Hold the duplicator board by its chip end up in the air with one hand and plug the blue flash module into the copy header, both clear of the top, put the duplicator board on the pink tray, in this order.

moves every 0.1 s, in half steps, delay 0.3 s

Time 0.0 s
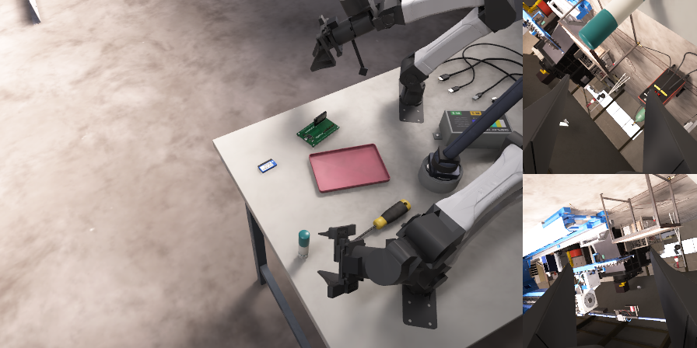C552 R523693503414551507485487402075 L516694347416543535496558419075

hold
L494490504496504500500
L486474509491510501500
L472456517484518498500
L458444524479526498500
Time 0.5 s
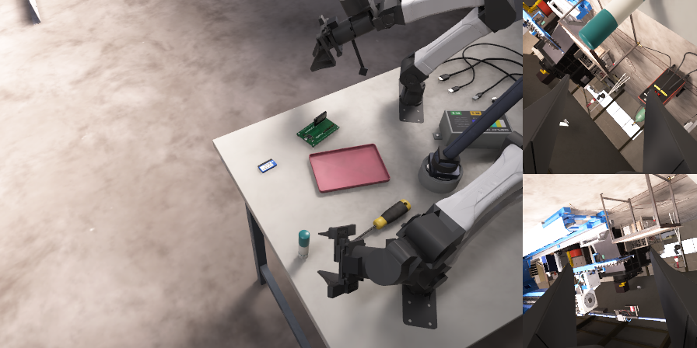C552 R523693503414551507485487402075 L516694347417543535496558419075

L447444535476530495500
L440452543475532492500
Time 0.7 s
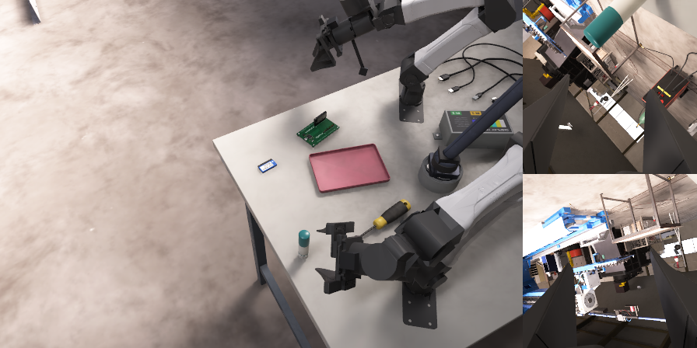C552 R523693503414551507485487402075 L514691348418544537493555417075

L438468553474534490500
L441482560474534490500
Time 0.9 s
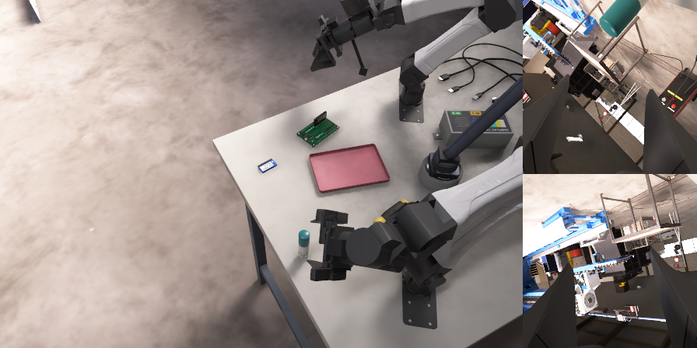C552 R523693503414551507485487402075 L510685351422547541485549414075

L446494571474532490500
L448504581474532490500
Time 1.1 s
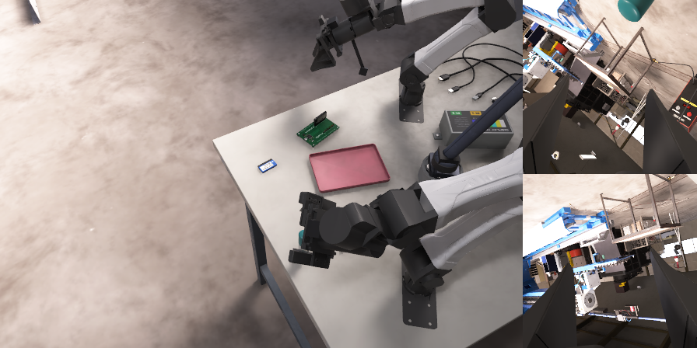C552 R523693503414551507485487402075 L503681356428553545477543413075

L454512589474534490500
L458520593474534490500
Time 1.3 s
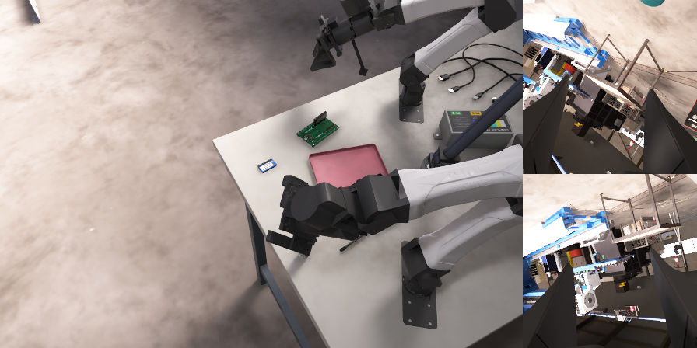C552 R523693503414551507485487402075 L498680362435559548468536413075

L463530597473534491500
L473538599473532493500
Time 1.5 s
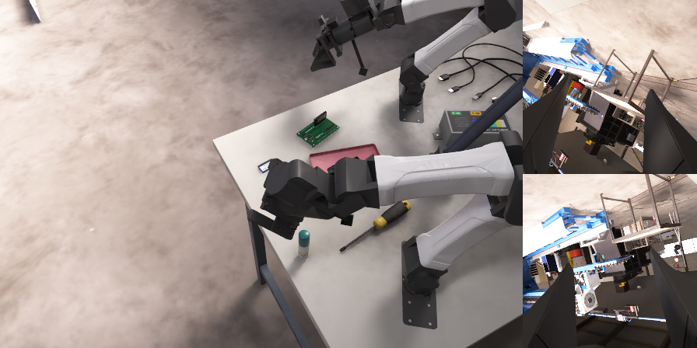C552 R523693503414551507485487402075 L493680370443565550460530414075

L482548603473532493500
L490554606473532493500
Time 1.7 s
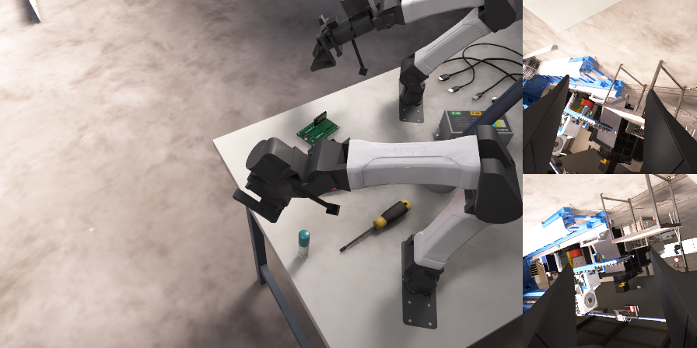C552 R523693503414551507485487402075 L489682379450571550451524416075

L500560603472532495500
L508562603472532495500
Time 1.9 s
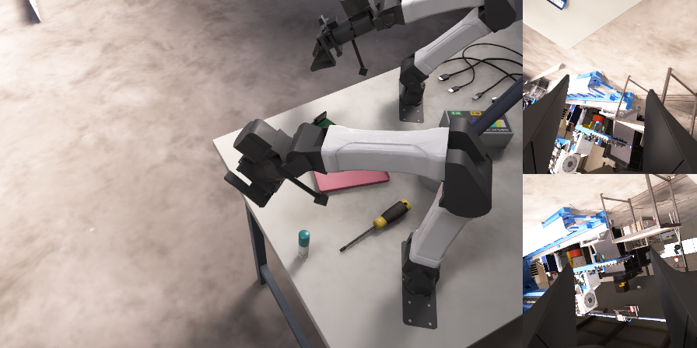C552 R523693503414551507485487402075 L486686389457576548443518420075

L516566601471532497500
L519568598475530498500
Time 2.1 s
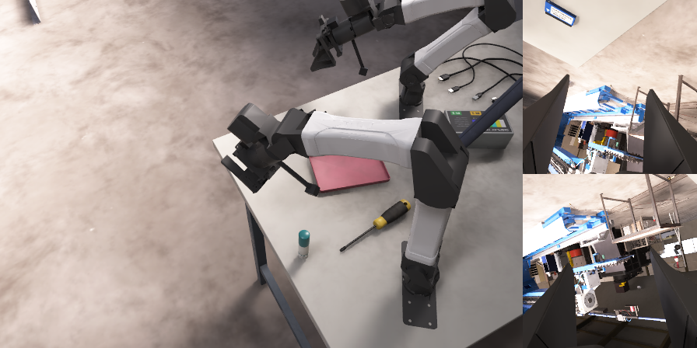C552 R523693503414551507485487402075 L485691399463581546435513425075

L520566584477526497500
L519556566481522499500
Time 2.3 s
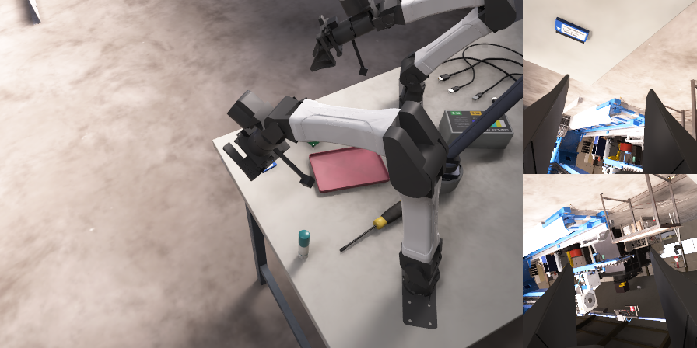C552 R523693503414551507485487402075 L486697409469585542427507432075

L513538542486516499500
L509520521
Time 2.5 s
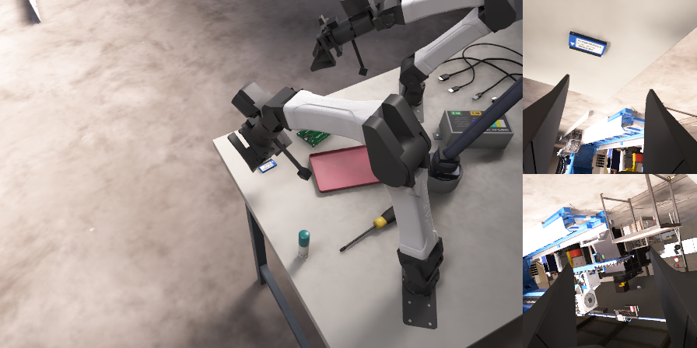C552 R523693503414551507485487402075 L488703418473589538421502439075

L503510510
L501506503
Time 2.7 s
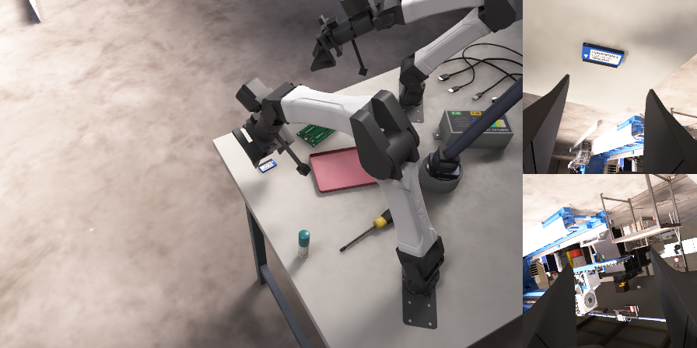C552 R523693503414551507485487402075 L489708424475591534417499444075

L501506503498502499489
L499514504
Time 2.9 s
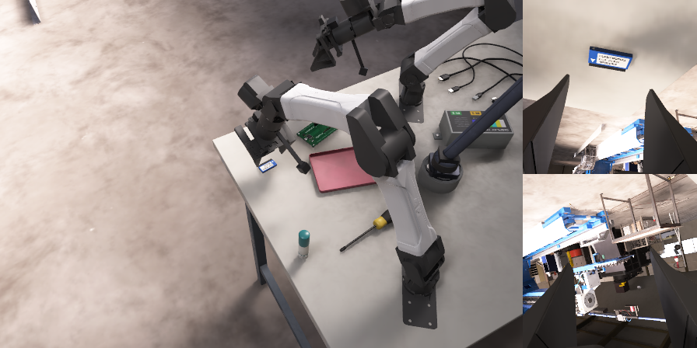C552 R523693503414551507485487402075 L490709425476591533416498445075

L496526509
L494538515499500497500
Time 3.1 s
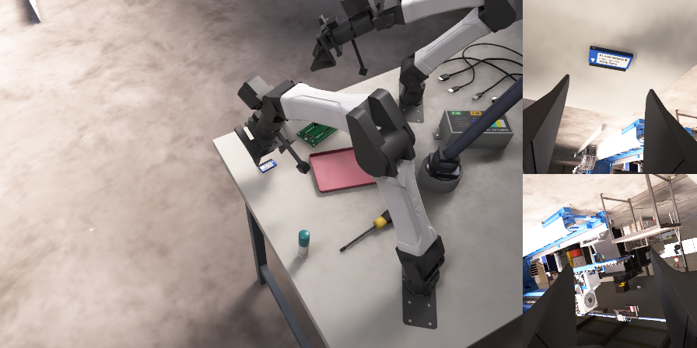C552 R523693503414551507485487402075 L490709426476591534416498445073

L495546517500500496500
L498548516
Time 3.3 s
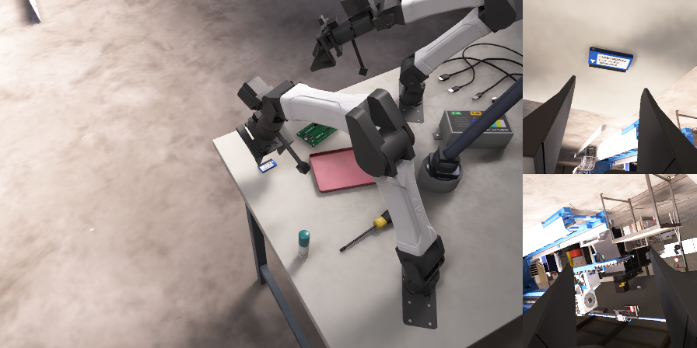C552 R523693503414551507485487402075 L490710426477591533416498446064

L502542512501500498500
L504534506501500498500
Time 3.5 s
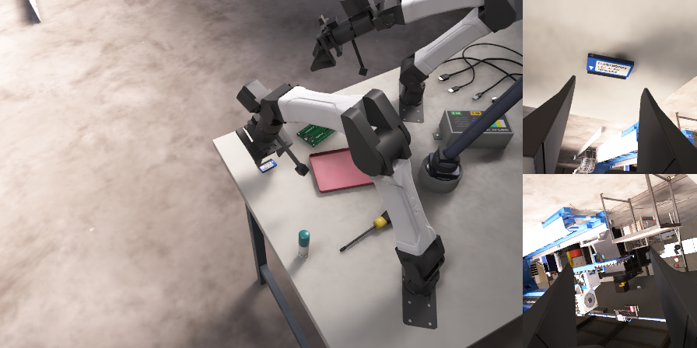C552 R523693503414551507485487402075 L489714427477592533416499445064

L506530502
L508528501
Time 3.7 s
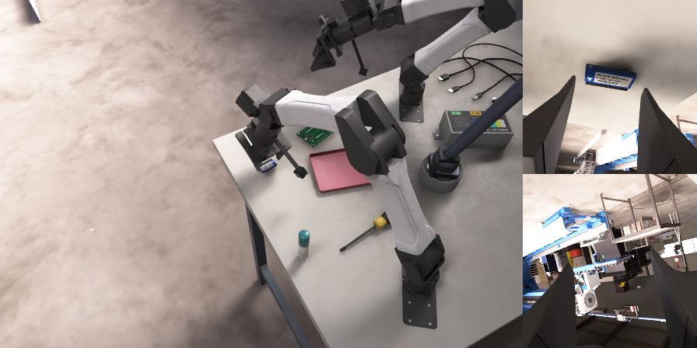C552 R523693503414551507485487402075 L489717428478592533416499445064

hold
hold
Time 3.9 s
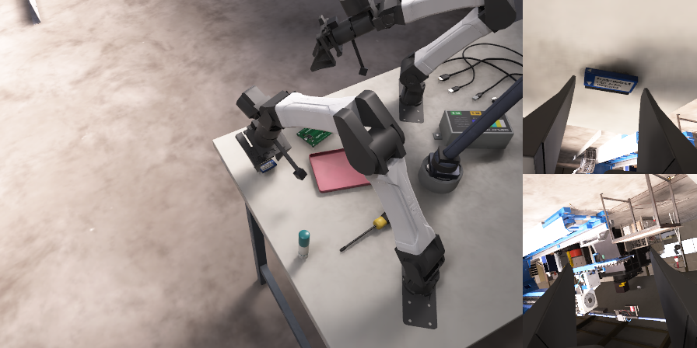C552 R523693503414551507485487402075 L489719428478592533416499445064

L509518499498500495460
L509518499498500495460
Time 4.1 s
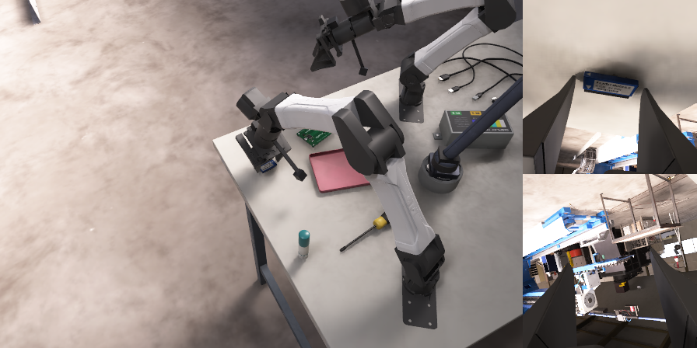C552 R523693503414551507485487402075 L489720429477591533416499445064

L507518499497500497460
L507518499497500497490
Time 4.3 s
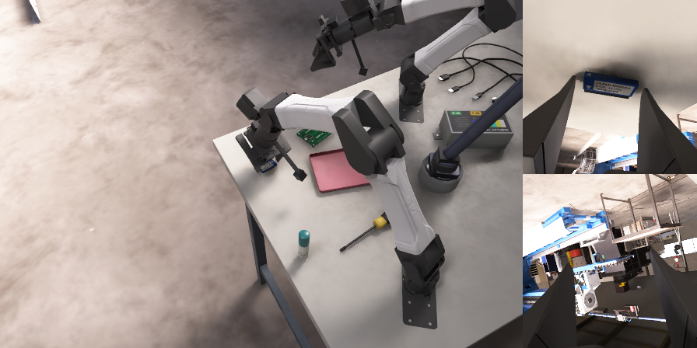C552 R523693503414551507485487402075 L488720428477592533416499445064

L507518499497500497490
L507518499497500497490
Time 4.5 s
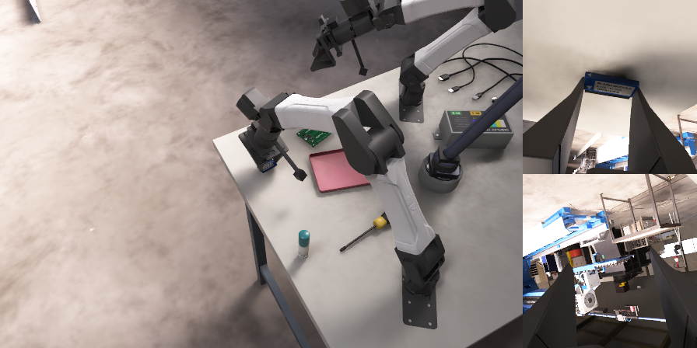C552 R523693503414551507485487402075 L489720429478592534416500445046

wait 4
R497502490500494494500 L505492504498500499500
R494506478501490486500 L504466506502498501500
R490508466504484478500 L509442504508494497500
R487506458506478474500 L518426499516488491500
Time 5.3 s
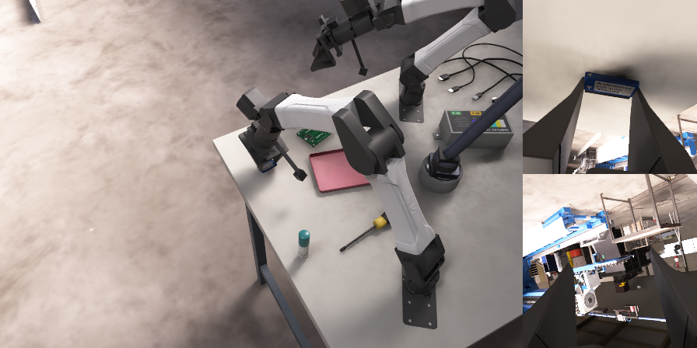C552 R523693503415552506485487402075 L489720429478591534416500445046

R486508454505476472500 L528424500522480487500
R490512451506474470500 L532438496526474484500
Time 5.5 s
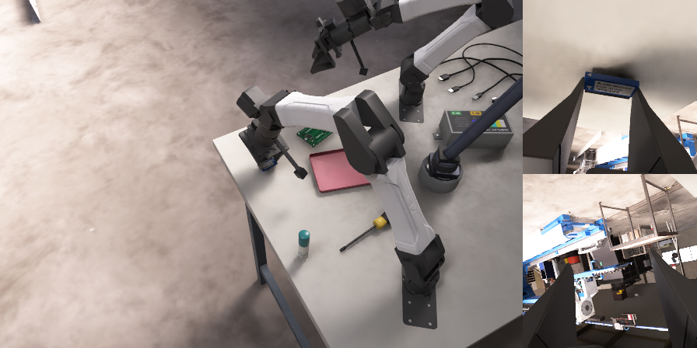C552 R523694500418557503488488401075 L489718428478592533417500445046

R491516447508474469500 L538458487526472478500
R491516447508474469500 L541470484525472476500
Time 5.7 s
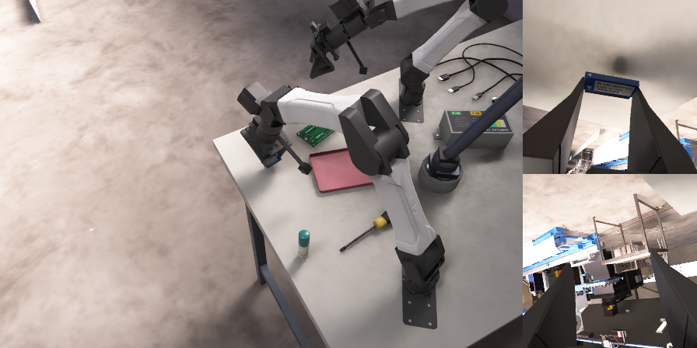C552 R521695496423564498495491401075 L492712428481591537419507441046

R489514446510474470500 L543472485523472475500
R491512447510474470500 L544470487521474474500
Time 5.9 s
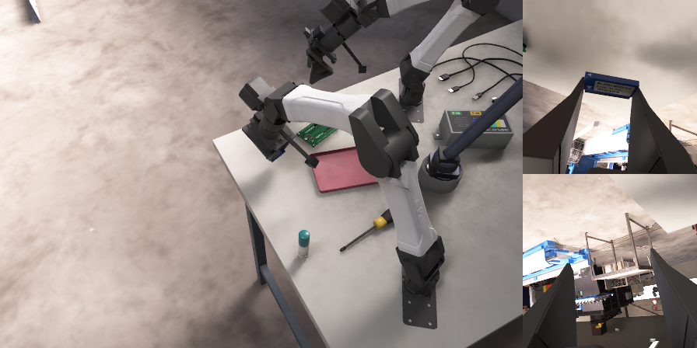C552 R521696491430571493502492400075 L495707428483589543425516436046

R494512446513472468500 L543468489522476472500
R495514448512472470500 L540466490524476473500
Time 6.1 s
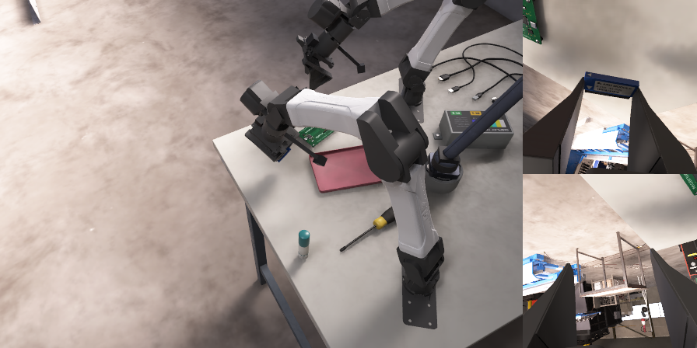C552 R520698486439579489510494401075 L499705427486587548434528430046

R497516449514472471500 L543468489522474472500
R497516449514472471500 L545468490522476472500
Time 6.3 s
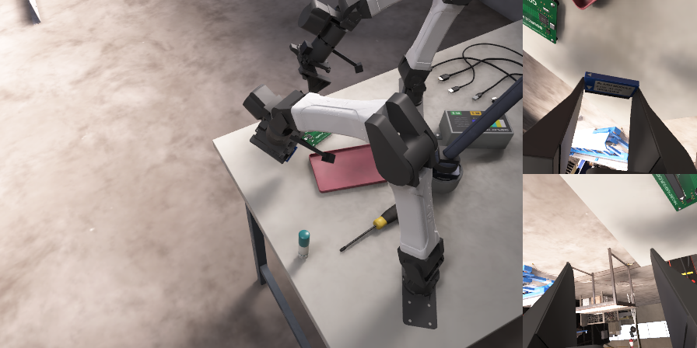C552 R519699480448585487518496402075 L504703425490585552443538427046

R497516447516472472500 L545470490521476470500
R496516447516472472500 L543470489521476470500
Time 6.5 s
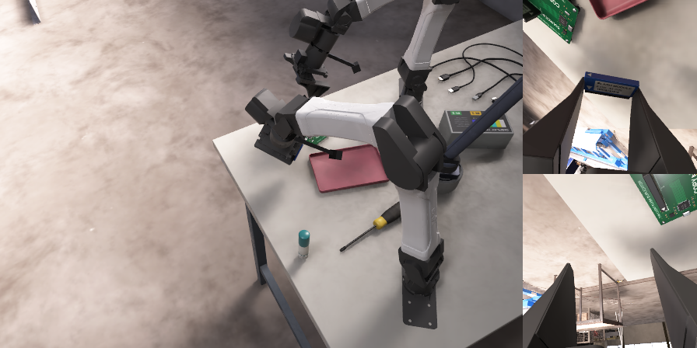C552 R518701475458590486527497404075 L508700424494582557453548426046

R497518447517472473500 L543472489519478469500
R497518447517470473500 L545470490519480469500
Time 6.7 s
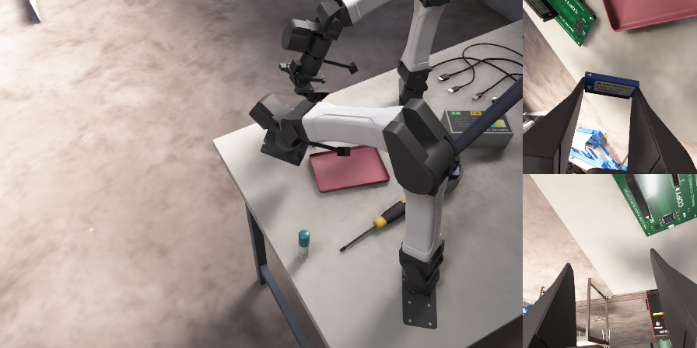C552 R518702470468594487536499407075 L512698424497578562464557426046

R499518450517470474500 L545470490518482466500
R498516452516472476500 L544472487518482466500
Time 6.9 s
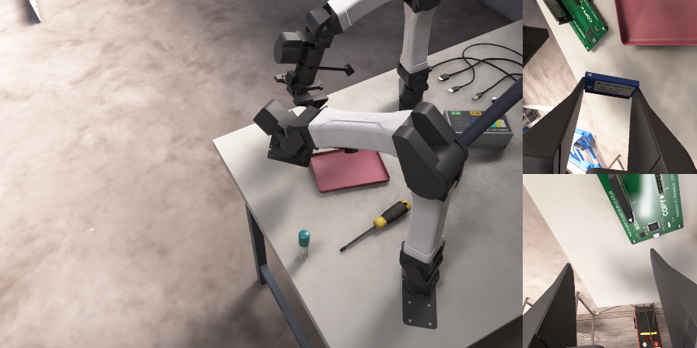C552 R518703465478597489544500410075 L516696422500575566477564427046

R497516458514476480500 L546472486517482464500
R499514465512480486500 L546474486517482464500
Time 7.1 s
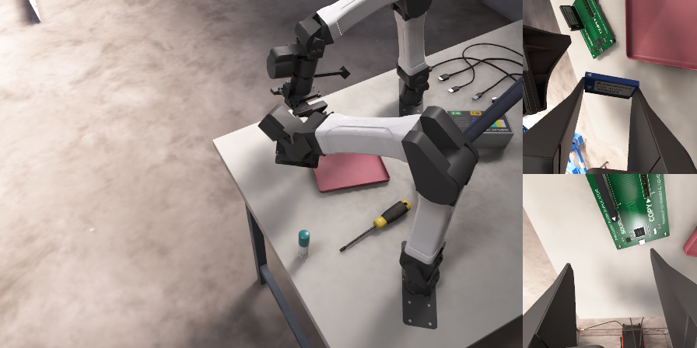C552 R518705460488599493552500415075 L521693422504571570489570430046

L546472486517484464500
R499506491 L545474484515486463500
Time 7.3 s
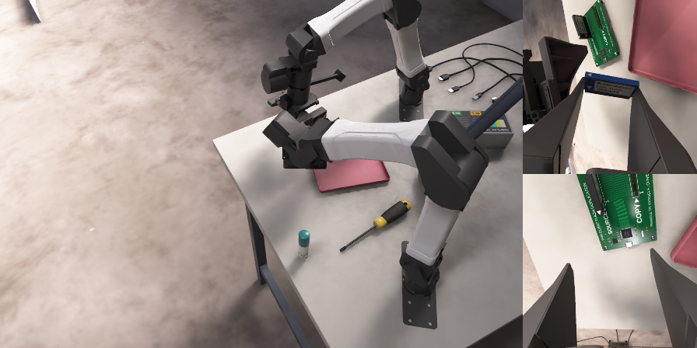C552 R517706455495600497560500420075 L525691420508567574501574433046

L547474484515488463500
R498504499503498499500 L548474483514490460500
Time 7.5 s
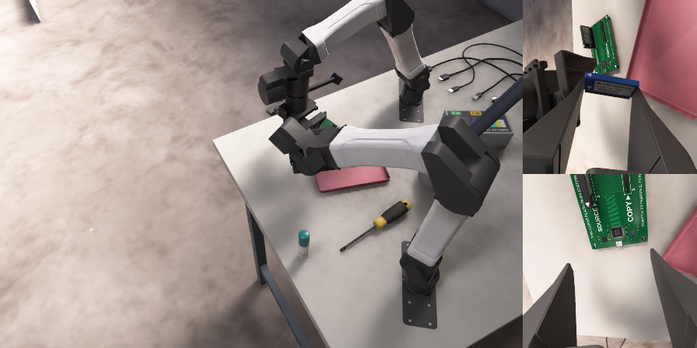C552 R517707452500600500564500423075 L530689419511562578515577437046

L548474483512492460500
L545476484512492460500
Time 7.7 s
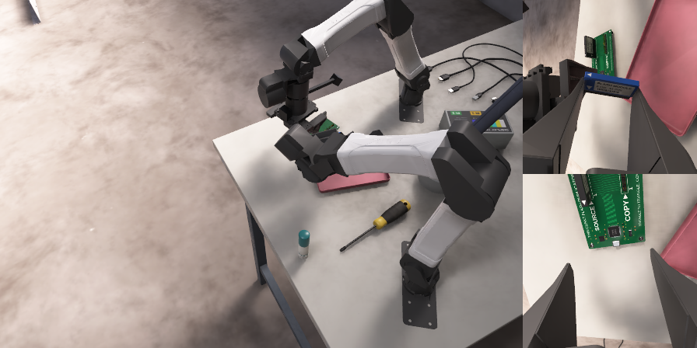C552 R518707452500600500564500423075 L534687418515557581527576442046

L547478484511494461500
L545480486509496462500
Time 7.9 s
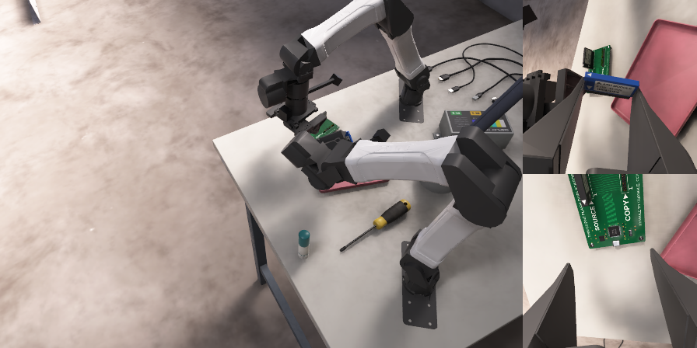C552 R518707452500600500564500423075 L539685416520551584539574445046

L538484485506498468500
L531488487506500474500
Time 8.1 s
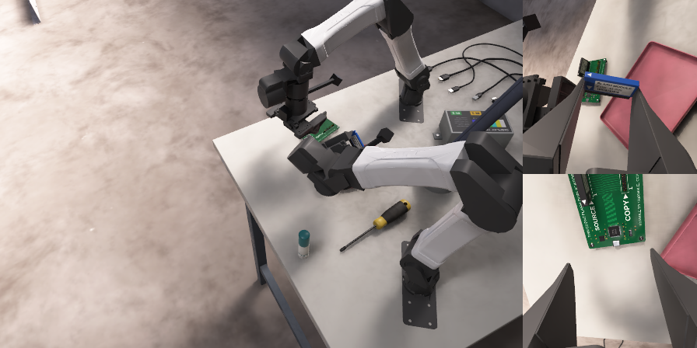C552 R518707452500600500564500423075 L543683415524545586551570449046

L521492491506502485500
hold
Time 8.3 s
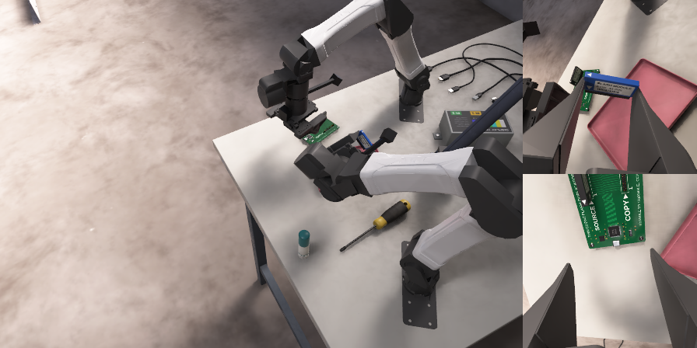C552 R518707452500600500564500423075 L548681413528540587560564451046

hold
L504498500501500498500
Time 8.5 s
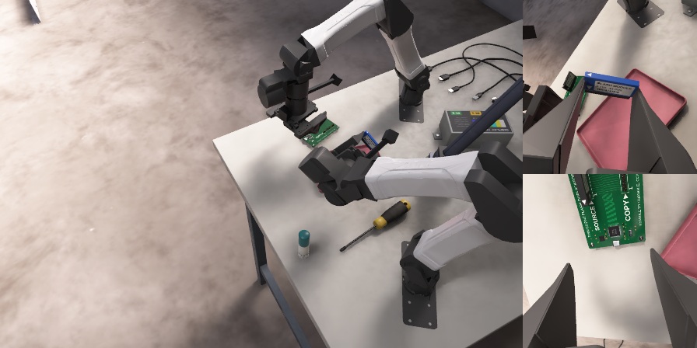C552 R518707452500600500564500423075 L550680412531537588564560452046

hold
hold
R500516500501500498500 L503498499
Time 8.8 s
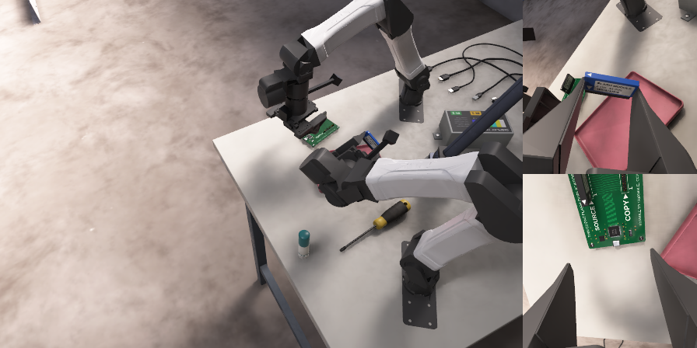C552 R518707452500600500564500423075 L550680412532536588565559452046

R503530499500502496500
R507546499498504495500
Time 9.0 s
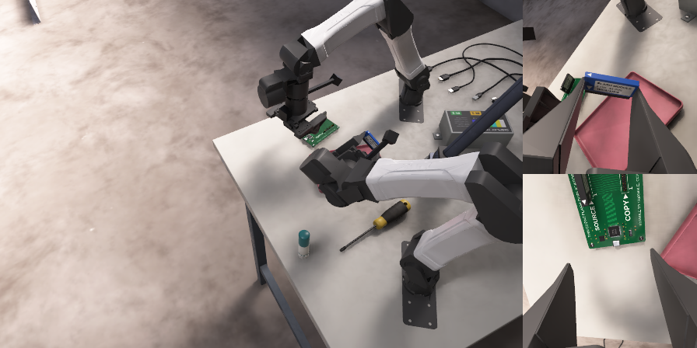C552 R518707452500600500564500423075 L551680412532536588565559452046

R511552500498506495500
R513548501498504495500
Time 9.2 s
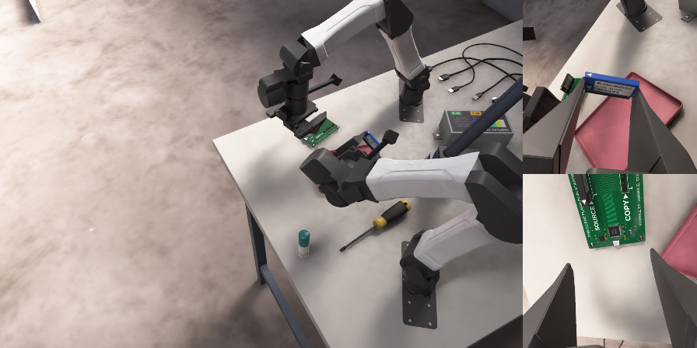C552 R517708452500600500564500423075 L551680412532536588565559452046

R510540502498504495500
R506532502
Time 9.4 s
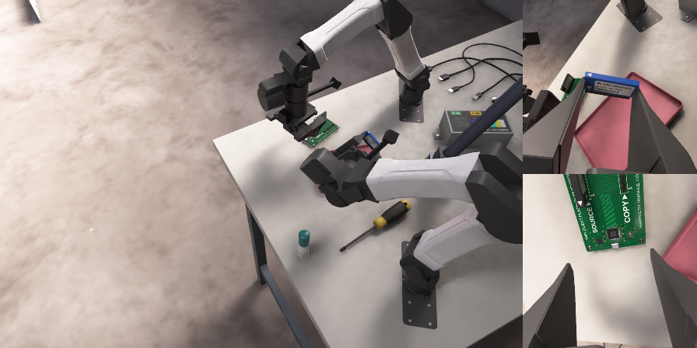C552 R517711452501600499563499423075 L551680412532536588565559452046

R506524502
hold
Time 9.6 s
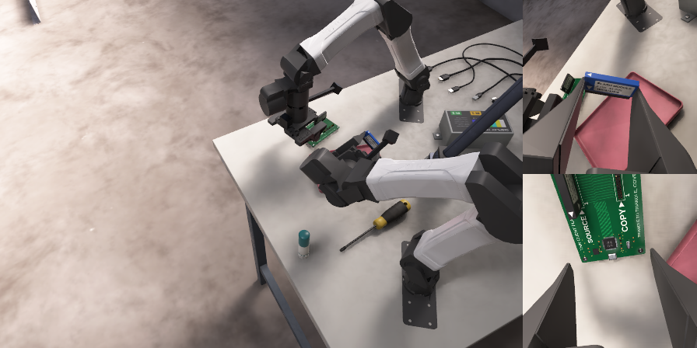C552 R518715451501600498563497422075 L551680412532536588565559452046

hold
R504510501
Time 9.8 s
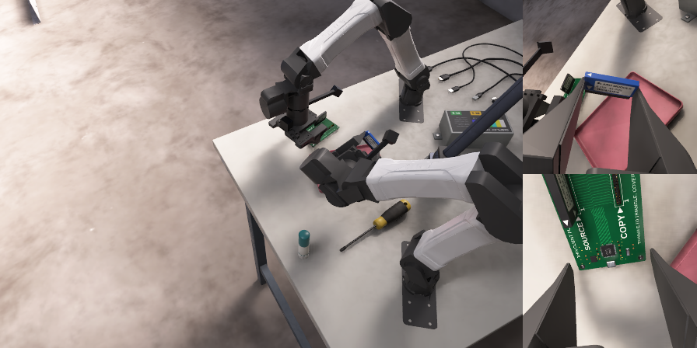C552 R519717452502600497562497422075 L551680412532536588565559452046

hold
R503512499
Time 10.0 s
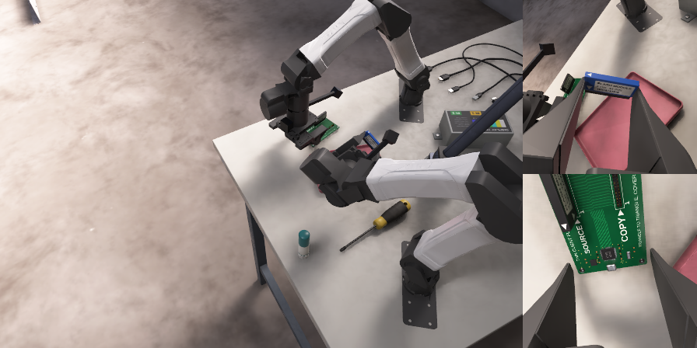C552 R519718452502600497562497422075 L551680412532536588565559452046

R502516501499504497500
R503522503
R504524501500502496500
R504522501500502496500
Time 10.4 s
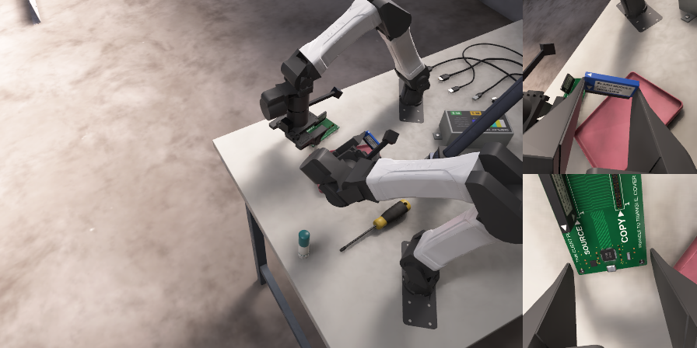C552 R519719451502600497562497422075 L551680412532536588565559452046

R504518501
R504514501499502497500
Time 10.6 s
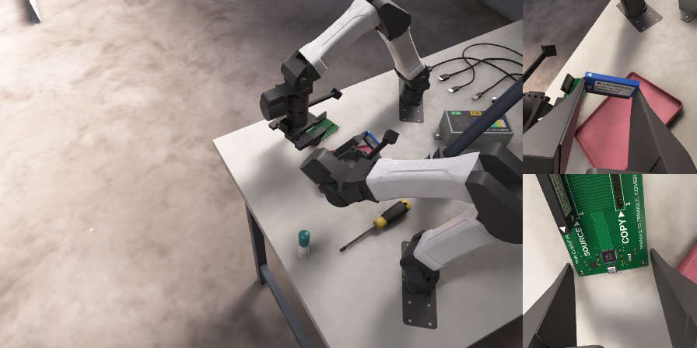C552 R519720452502600497561497421075 L551680412532536588565559452046

hold
hold
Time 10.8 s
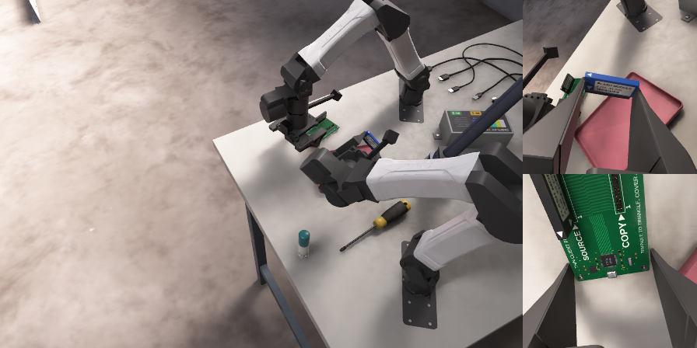C552 R519721452502600497561496421075 L551680412532536588565559452046

R504514501499502497460
R504514501499502497460
R504514501499502497460
R504514501499502497490
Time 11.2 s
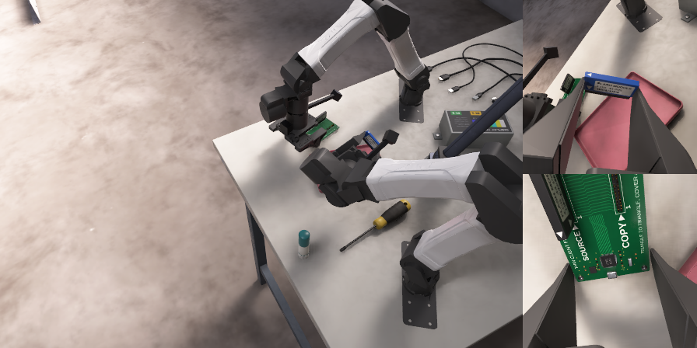C552 R519721452502600497561496421075 L551680412532536588565559452046

R504514501499502497490
R504514501499502497490
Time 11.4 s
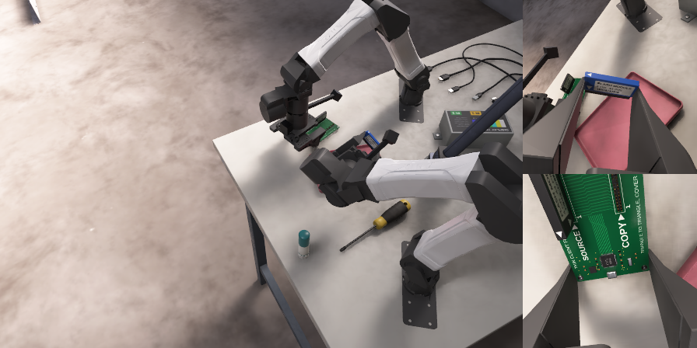C552 R519721452502600497561496421069 L551680412532536588565559452046

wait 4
R500490500498502499500
R496466499497504501500
R491438496500510506500
R483418493499518513500
R476420495499528519500 L503498499
